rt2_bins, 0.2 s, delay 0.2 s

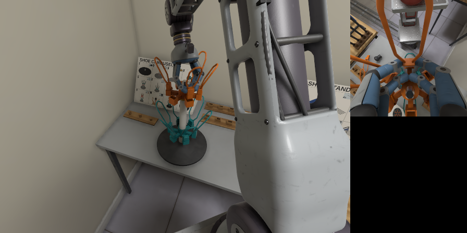R 713 -47 354, -53 1 -85, 5 100 -2, 21, tips 18 -18 146, 18 19 147, -18 7 142, -18 -6 142. Base. Head -19 44. Camera 252 163 698, 68 -23 -69, -32 -95 0

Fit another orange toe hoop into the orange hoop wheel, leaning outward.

0 128 128 121 128 128 128 243 128 128 128 128 128 128 128 128 128 128 128 128 128 128 128 128 128
